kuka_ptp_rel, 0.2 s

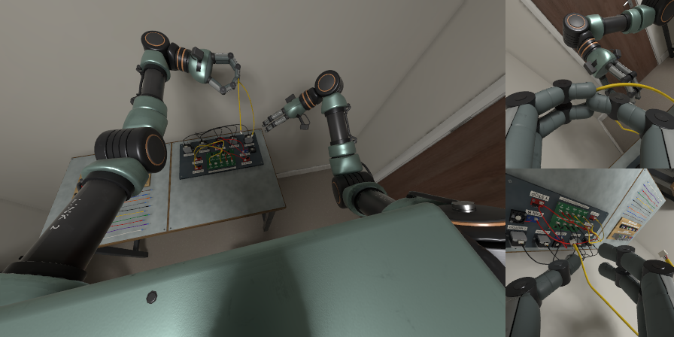R joints 29 18 93 64 -103 -99, 564 -182 337, 14 69 -70, -53 66 54, 18, tips 0 -18 146, 12 17 147, -12 17 147. L joints 68 -11 35 72 -103 -29, 616 -88 507, -30 -91 -28, -67 41 -62, 0, tips 0 6 130, 12 -3 130, -12 -3 131. Torso joints 889. Base. Camera 121 -17 812, 50 -11 -86, -22 -98 0

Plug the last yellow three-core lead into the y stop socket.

R: PTP_REL {A1 -0.13, A2 -3.79, A3 -3.61, A4 -4.78, A5 1.78, A6 -5.14}
R: GRIP(19.9)
L: PTP_REL {A1 -0.14, A2 -0.03, A3 0.30, A4 -0.01, A5 -0.04, A6 0.14}
